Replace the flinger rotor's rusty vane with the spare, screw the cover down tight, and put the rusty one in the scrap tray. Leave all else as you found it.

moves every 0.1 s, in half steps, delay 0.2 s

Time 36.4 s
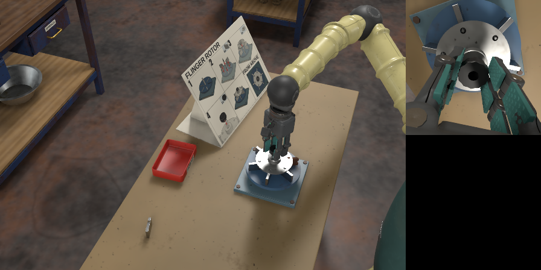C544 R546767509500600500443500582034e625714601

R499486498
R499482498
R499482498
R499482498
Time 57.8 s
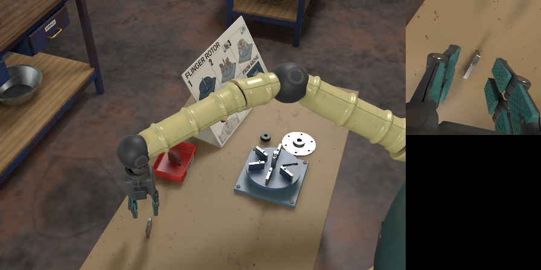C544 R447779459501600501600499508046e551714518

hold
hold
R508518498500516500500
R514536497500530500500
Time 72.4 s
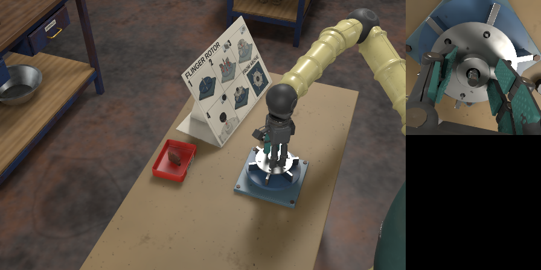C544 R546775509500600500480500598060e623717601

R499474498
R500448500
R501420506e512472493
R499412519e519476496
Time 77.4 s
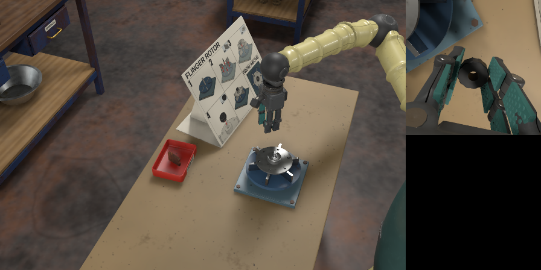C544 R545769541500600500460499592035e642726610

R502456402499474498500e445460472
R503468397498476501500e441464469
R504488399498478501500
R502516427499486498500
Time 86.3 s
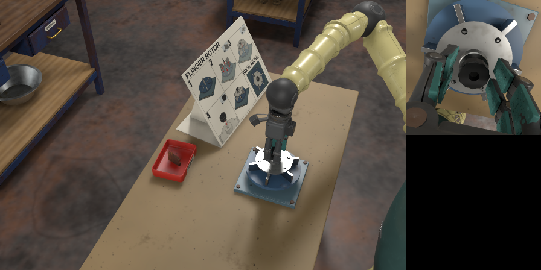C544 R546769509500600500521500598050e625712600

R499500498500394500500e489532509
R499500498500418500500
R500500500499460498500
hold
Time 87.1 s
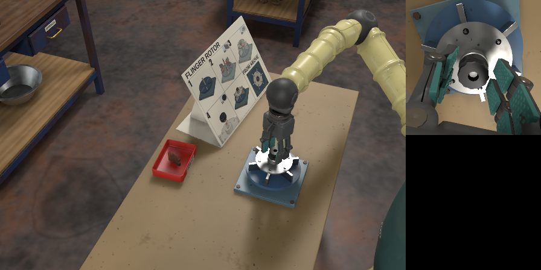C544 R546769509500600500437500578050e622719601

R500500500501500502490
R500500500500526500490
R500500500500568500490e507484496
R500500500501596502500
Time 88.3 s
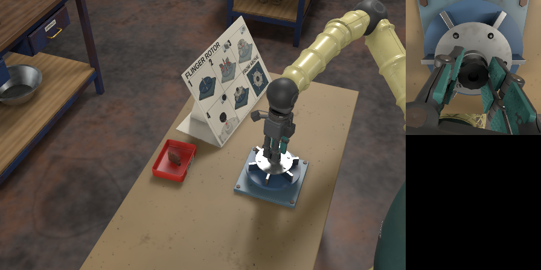C544 R546769509500600500576500565035e628705597

R501500497500606500500e509466483
R500500496502606499500
R500500496499608498500e509462479
R500500496500608500500
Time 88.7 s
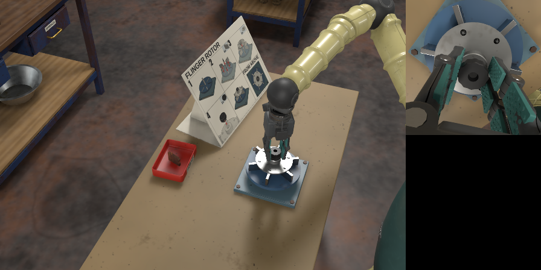C544 R546769509500600500599500489035e630697594

R498500497500606500500e509460476
R498500497500606500500
R498500497500608500500e511458471
R498500497500608500500
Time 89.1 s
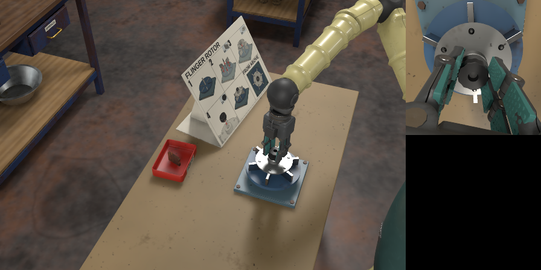C544 R546770509500600500561500421035e633688588

R498500497500606500500e511454466
R498500497500606500500
R498500497500606500500e512448456
R498500497500608500500e513448454
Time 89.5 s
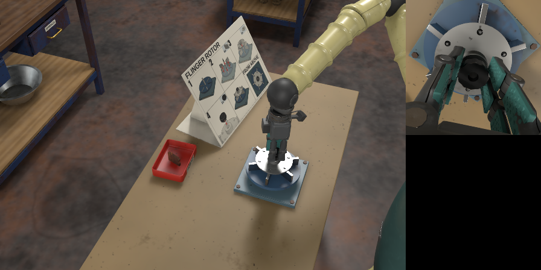C544 R546770509500600500485500401035e636677581

R498500497500608500500
R499500498500606500500e510444441
R499502498500606500500e511446438
R499502498502606499500e510444428
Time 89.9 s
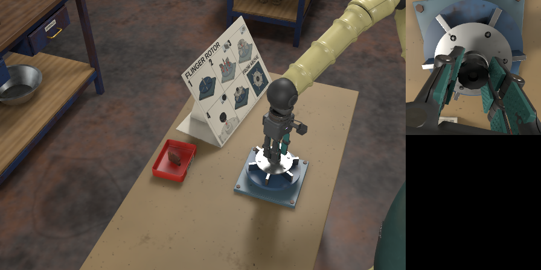C544 R546770509500600500418500443035e639665570

R499502498502608499500
R499502498502608499500e509442414
R501502497502606499500
R501502497502606499500e502446402
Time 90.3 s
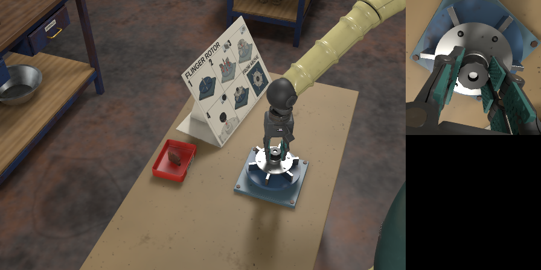C544 R546770509500600500402500521035e641653553

R501502497502606499500
R501502497502582499500e498464416
R501502497501540497500
hold
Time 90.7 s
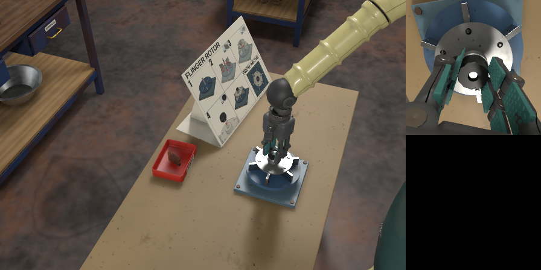C544 R546770509499600500445500584035e641643533

hold
R501502497500498500515
hold
hold
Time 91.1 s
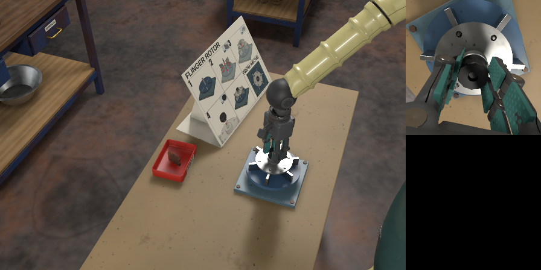C544 R546770509500600500454500589035e641643532

hold
R500498500500492500500
R502498499500456500500
R502500499499414498500e497536584
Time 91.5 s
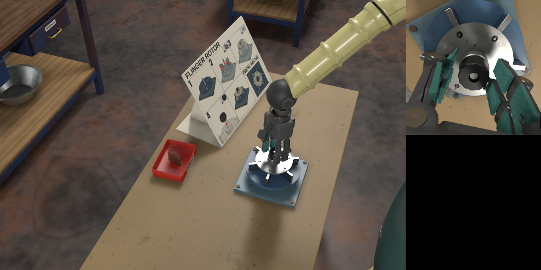C544 R546770509500600500453500588050e641643533

R501502502499396498500e494552607
R498502501500394500500e494556602
R499500498500394500500
R499498498500394500500e489558587
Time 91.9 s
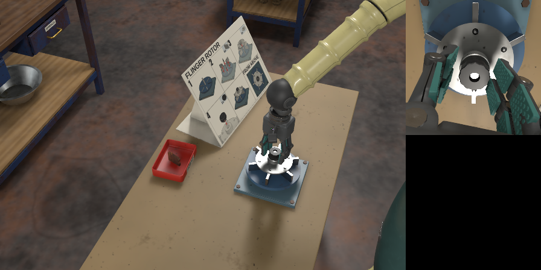C544 R546770509500600500410500544050e641653552

R498500501500394500500
R501502502497394499500e487562574
R501500497499394498500e486562568
R499500498500394500500
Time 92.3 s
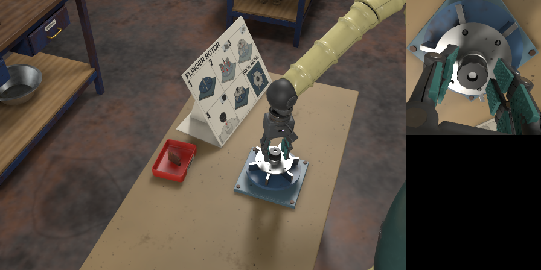C544 R546770509500600500406500465050e639665569

R499500498500394500500e486556552
R501500497500392500500
R500502500499392498500e486554545
R500500500499394498500
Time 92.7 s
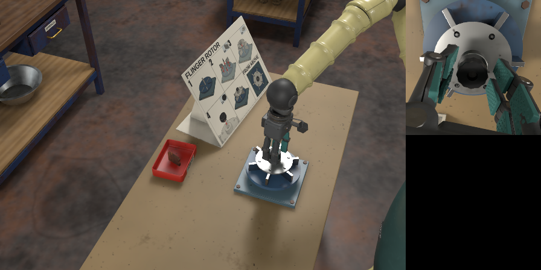C544 R546770508500600500460500408050e636677581

R500500500500394500500e486550536
R500500500500394500500
R500502500500394500500e485546529
R499500498500394500500
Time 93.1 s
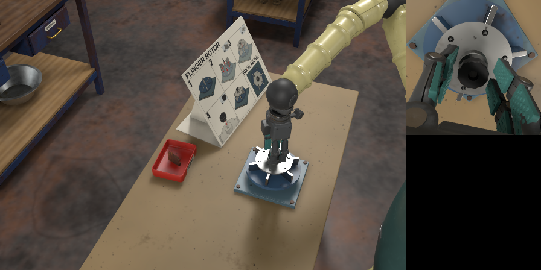C544 R546770509500600500539500408050e633688588

R499500498499394498500e486544524
R501500497499394498500
R500502500500392500500e489540520
R500500500500392500500
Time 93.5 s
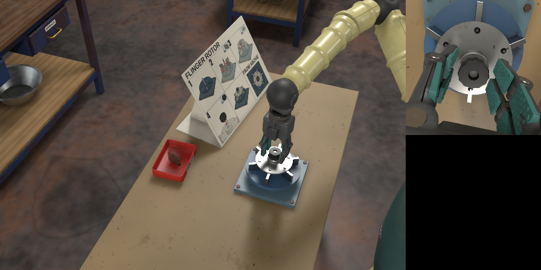C544 R546770508500600500594500465050e630697593

R500500500500394500500e488538519
R499500498500394500500
R500500500499394498500e487536514
R500500500499394498500
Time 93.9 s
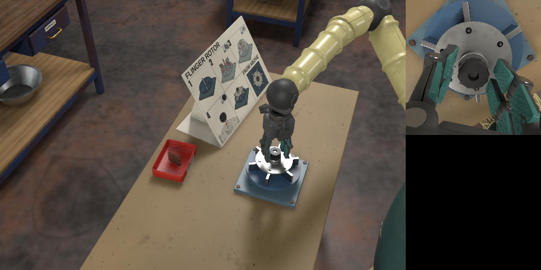C544 R546770509500600500590500543050e627705597

R500500500500394500500e489536513
R499500498500392500500
R499502498500392500500
R501500497500394500500e490532510
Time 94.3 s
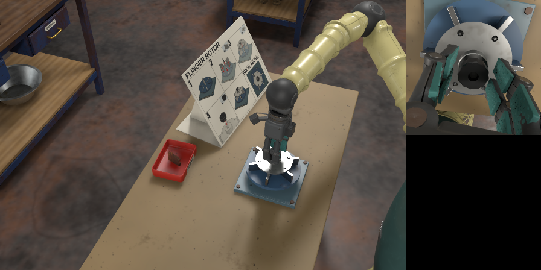C544 R546770509500600500531500595050e624712600

R502500499500394500500
R500500500499400498500
R499500498499438498500e493518504
R499500498500478500500
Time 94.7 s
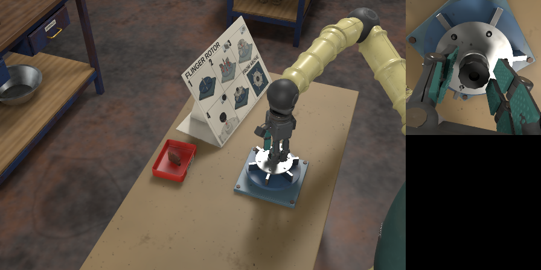C544 R546770509500600500453500588050e622718601

hold
R502500499500502500460
R502500499500502500460
R500500500500500500460
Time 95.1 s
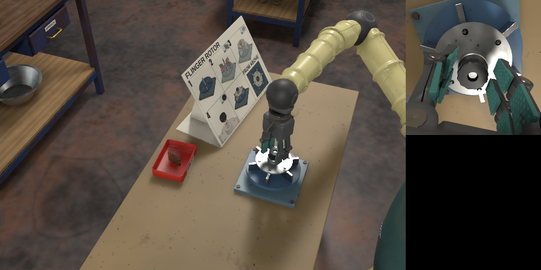C544 R546770509500600500437500578050e622719602

R500500500500500500465
R499500498500508500500
R499500498500544500500
R499500498500584500500e507480496
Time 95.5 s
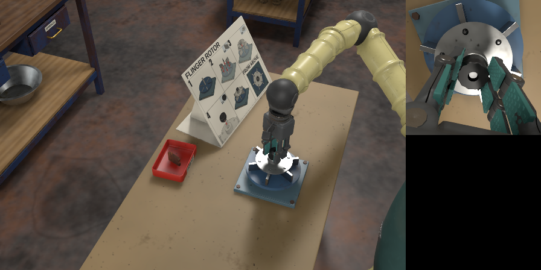C544 R546770509500600500438500579034e622719602

R500500500500604500500
R500500500500608500500e509472492
R501500497500606500500
R501500497500606500500e510470490
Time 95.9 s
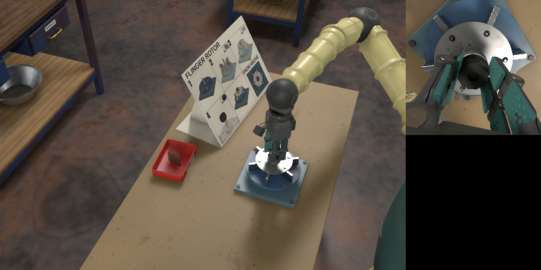C544 R546770509500600500496500600034e624714600

R501500497500608500500
R501500497500608500500e511468487
R501500497500606500500
R501500497500606500500e511468487
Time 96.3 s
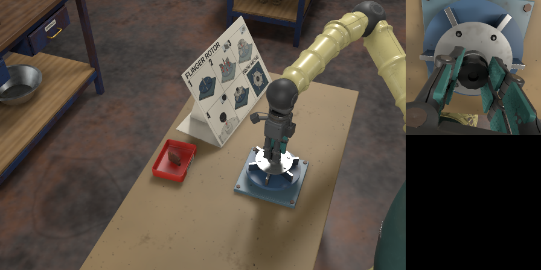C544 R546770509500600500570500572034e627706598

R501500497502608499500
R500500496500608500500e509466483
R500500496500606500500
R498500497500606500500e509462479
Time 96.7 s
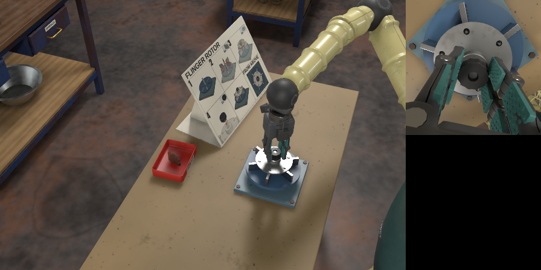C544 R546770509500600500600500499034e629699595

R498500497502606499500
R498500497500608500500e509460476
R498500497500608500500
R498500497500606500500e511456471
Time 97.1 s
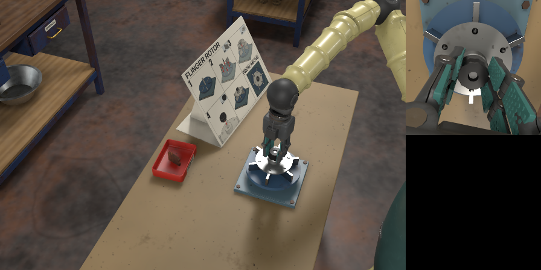C544 R546770509500600500569500427034e632690590

R498500497500606500500
R498500497500606500500e512454465
R498500497500608500500
R498500497500608500500e510450457
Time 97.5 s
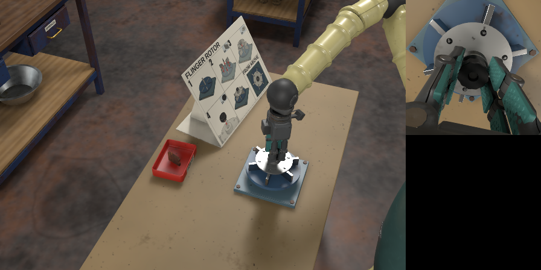C544 R546770509500600500495500400034e635680583

R499500498500606500500
R499500498500606500500e512446447
R499500498502608499500
R499500498502608499500e511442434
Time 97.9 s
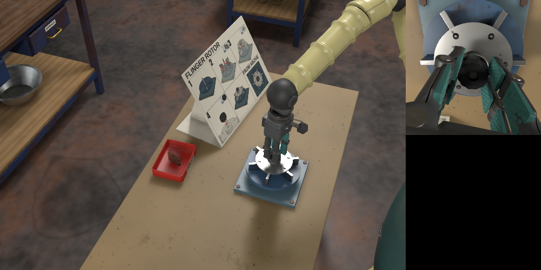C544 R546770509500600500424500435034e638669573

R499500498502606499500
R499500498502606499500e508442422
R501500497502606499500
R501500497502606499500e505444407
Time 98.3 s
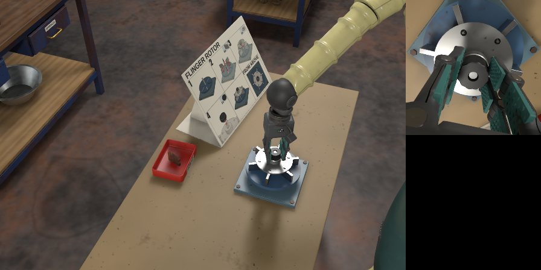C544 R546770509500600500401500510034e640656558

R501502497502608499500
R501500497501600497500e500454403
R501500497501562497500
hold
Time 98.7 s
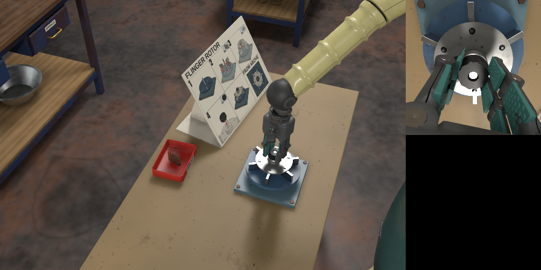C544 R546770509499600500439500579034e641645537

hold
hold
R501500497500500500516
hold
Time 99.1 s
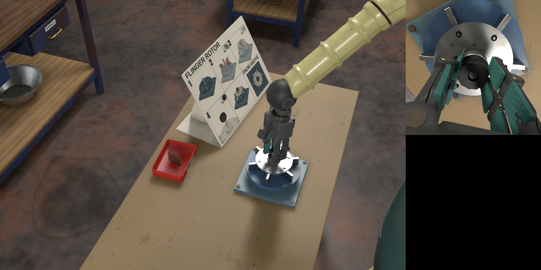C544 R546770509499600500454500589034e641644534

hold
hold
R500500500499474498500e496512530
R500500500499432498500e497532571
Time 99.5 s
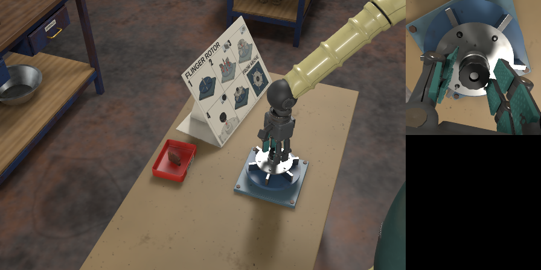C544 R546770509499600500454500589050e641644534

R501502502500404500500e495546597
R500502500500394500500e495554600
R499500498500392500500
R499500498500394500500e491560586
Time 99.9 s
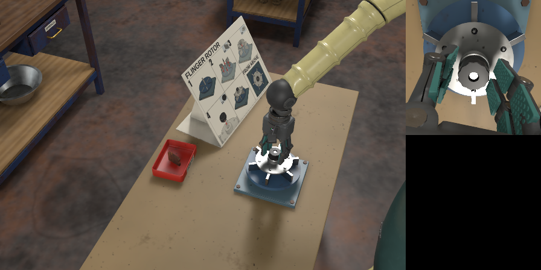C544 R546770509500600500410500544050e640652552

R500500500500394500500
R500500500499394498500e486562577
R499500498499394498500
R500500500498394501500e487558558
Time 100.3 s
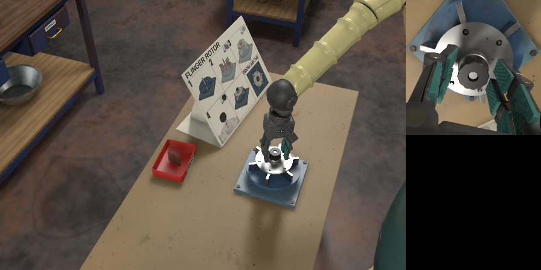C544 R546770508500600501406500465050e638665569

R500500500498394501500e488558555
R500500500500394500500e484556548
R499502498499394498500
R501500497499392498500e484550537
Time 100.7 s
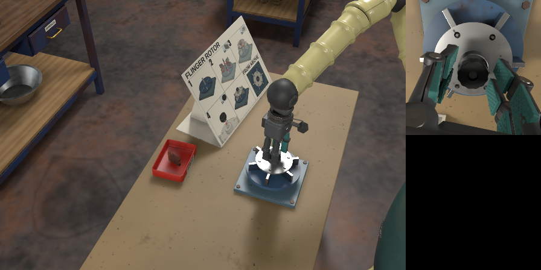C544 R546770509500600500460500408050e636677581

R500500500500392500500e486552536
R500500500500394500500
R499500498500394500500e486544529
R501500497500394500500
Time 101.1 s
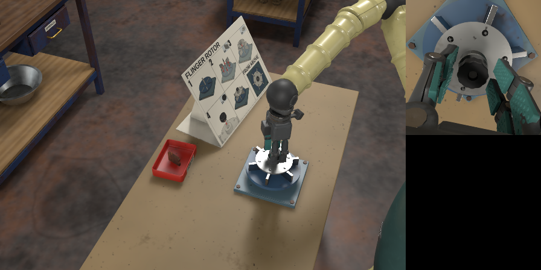C544 R546770509500600500539500408050e633688588

R500502500500394500500e487544526
R500500500500394500500
R500500500500394500500e489540520
R499500498500392500500
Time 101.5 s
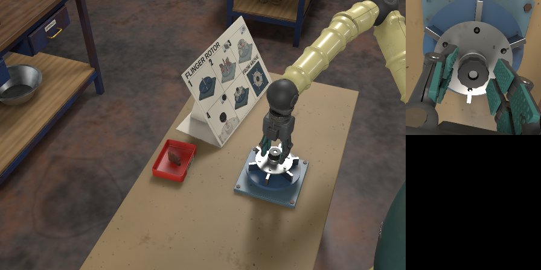C544 R546770509500600500594500465050e630697593

R499502498499392498500e487538517
R500500500499394498500
R500500500500394500500e488536516
R500500500500394500500
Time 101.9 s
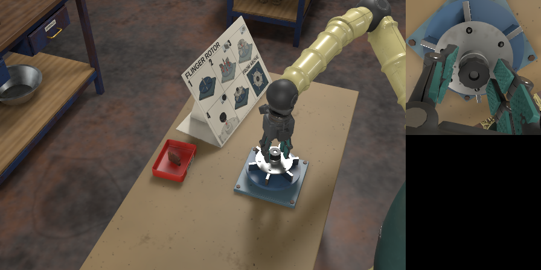C544 R546770509500600500590500544050e627705597

R499502498500394500500e488534511
R499500498500394500500
R502500499500392500500e490534510
R502498499500392500500
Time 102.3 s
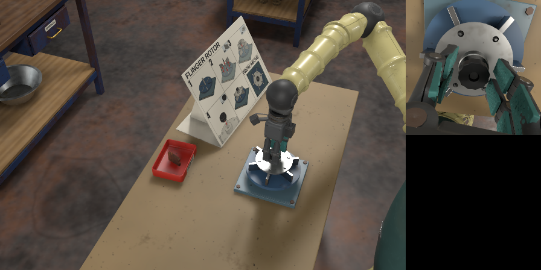C544 R546770509500600500531500595050e625712600

R499500498500394500500e486532508
R499500498500394500500
R500502500499418498500
R500500500499460498500
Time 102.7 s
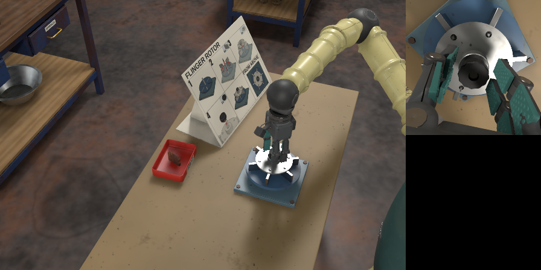C544 R546770508500600500452500588050e622718602

R500498500500490500500
hold
R502500499500502500460
R499500498500500500460
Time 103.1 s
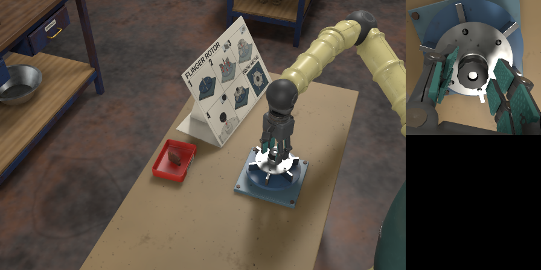C544 R546770509500600500437500578050e622719602

R499500498500500500460
R500500500500500500462
hold
hold
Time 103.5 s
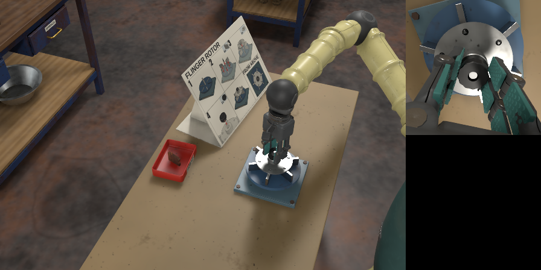C544 R546770509500600500437500578035e622719602

R500500500500524500500e500500500
R500500500500568500500
R499500498500598500500e508476493
R499500498500606500500
R501500497500606500500e511470491
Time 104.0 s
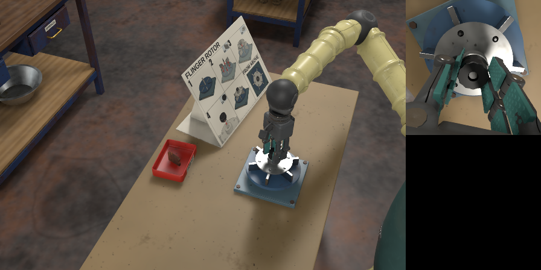C544 R546770509500600500466500594035e623717601

R501500497502606499500
R501500497500608500500e511470491
R501500497500608500500
R501500497502606499500e509468488
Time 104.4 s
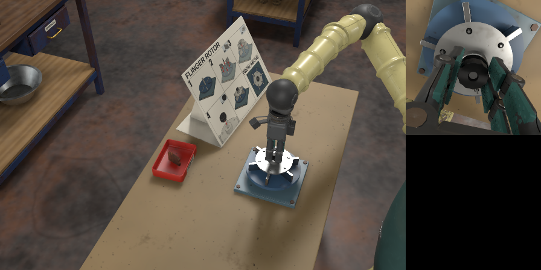C544 R546770509500600500545500589035e626710599

R501500497502606499500
R501500497500608500500e510466485
R501500497500608500500
R501500497500606500500e508464482
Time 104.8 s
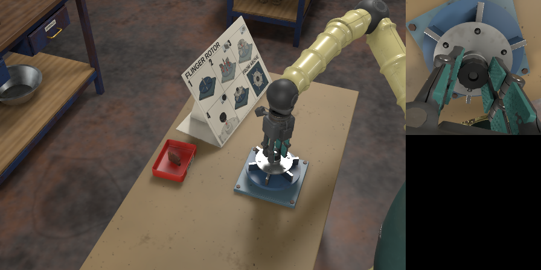C544 R546770509500600500596500529035e628703596

R500500496502606499500
R498500497500606500500e509462479
R498500497500608500500
R498500497500608500500e509460476
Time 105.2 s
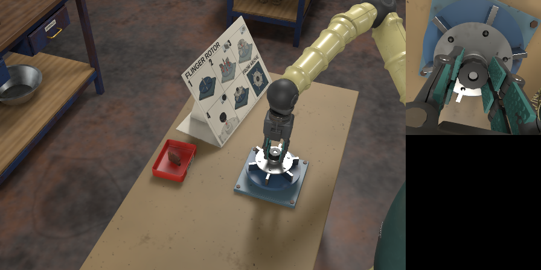C544 R546770509500600500587500451035e631694592

R498500497500606500500
R498500497500606500500e512458472
R498500497500608500500
R498500497500608500500e512452465
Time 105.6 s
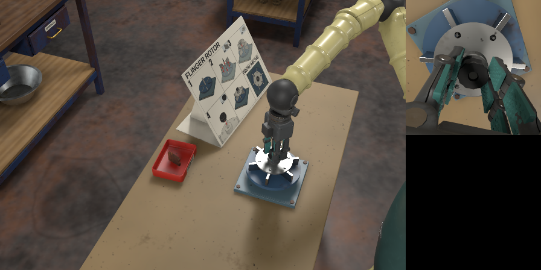C544 R546770509500600500525500403035e633685587

R498500497500606500500
R499500498500606500500e513450458
R499500498500608500500
R499500498500608500500e512446447
